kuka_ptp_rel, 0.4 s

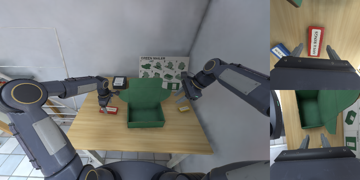R joints -5 6 -7 94 3 72 -95, 432 -218 1021, 13 38 -92, 99 -1 14, 40. L joints 14 32 24 95 -37 64 -69, 486 217 850, -1 0 -100, -100 10 1, 83. Torso joints 412. Base. Camera 55 3 1430, 73 3 -69, 4 -100 0

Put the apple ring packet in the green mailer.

L: PTP_REL {A1 0.14, A2 2.68, A3 -1.54, A4 1.45, A5 -2.03, A6 -3.98, A7 1.45}
